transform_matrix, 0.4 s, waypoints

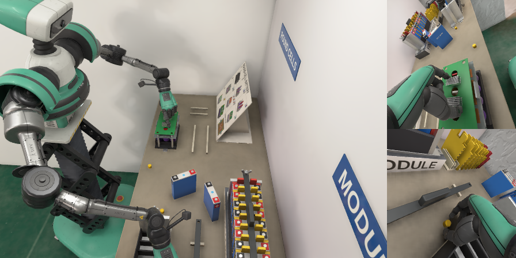R 520 -532 821, -1 -1 -100, 50 -87 0, 15, tips 15 26 124, 15 68 125, 6 43 75, -10 40 66, -21 39 60. L 408 165 914, 3 2 -100, -36 93 1, 44, tips 15 -13 125, 15 -99 126, 7 -45 63, -11 -43 56, -22 -42 51. Base. Camera 594 -916 1785, -4 76 -65, 100 6 1
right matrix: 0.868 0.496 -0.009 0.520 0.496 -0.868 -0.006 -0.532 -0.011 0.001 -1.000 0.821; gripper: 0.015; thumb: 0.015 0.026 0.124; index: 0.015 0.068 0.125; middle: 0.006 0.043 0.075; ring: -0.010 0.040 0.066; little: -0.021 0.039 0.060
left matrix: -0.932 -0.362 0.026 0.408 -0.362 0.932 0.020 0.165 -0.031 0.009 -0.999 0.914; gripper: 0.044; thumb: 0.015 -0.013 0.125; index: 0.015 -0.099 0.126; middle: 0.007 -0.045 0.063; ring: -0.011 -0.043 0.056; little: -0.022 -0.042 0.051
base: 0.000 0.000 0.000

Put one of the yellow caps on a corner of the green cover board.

right matrix: 0.868 0.496 -0.008 0.520 0.496 -0.868 -0.007 -0.531 -0.010 0.003 -1.000 0.819; ring: -0.010 0.041 0.067
left matrix: -0.932 -0.363 0.026 0.409 -0.362 0.932 0.020 0.165 -0.032 0.009 -0.999 0.905; gripper: 0.029; thumb: 0.015 -0.027 0.123; index: 0.015 -0.087 0.128; little: -0.022 -0.041 0.052
base: 0.000 0.000 0.001
